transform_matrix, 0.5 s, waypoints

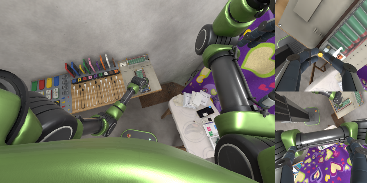R 271 -207 1622, 0 0 -100, 100 0 0, 126, tips 0 -75 146, 12 74 147, -12 74 147. L 524 36 903, 0 0 -100, 86 -51 0, 12, tips 0 15 145, 12 -14 146, -12 -14 146. Base. Head 10 66. Camera 93 10 1814, 40 7 -91, 17 -99 0
right matrix: 0.000 1.000 -0.002 0.271 1.000 0.000 0.000 -0.207 0.000 -0.002 -1.000 1.622; gripper: 0.126; thumb: 0.000 -0.075 0.146; index: 0.012 0.074 0.147; middle: -0.012 0.074 0.147
left matrix: 0.505 0.863 0.000 0.524 0.863 -0.505 0.001 0.036 0.001 0.000 -1.000 0.903; gripper: 0.012; thumb: 0.000 0.015 0.145; index: 0.012 -0.014 0.146; middle: -0.012 -0.014 0.146
base: 0.000 0.000 0.000
head: 0.170 1.149

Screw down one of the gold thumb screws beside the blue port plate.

right matrix: 0.000 1.000 -0.003 0.271 1.000 0.000 0.000 -0.207 0.000 -0.003 -1.000 1.622
left matrix: 0.638 0.770 0.008 0.527 0.770 -0.638 -0.007 0.033 0.000 0.011 -1.000 0.901; gripper: 0.002; thumb: 0.000 0.012 0.145; index: 0.012 -0.013 0.147; middle: -0.012 -0.005 0.147
head: 0.168 1.147
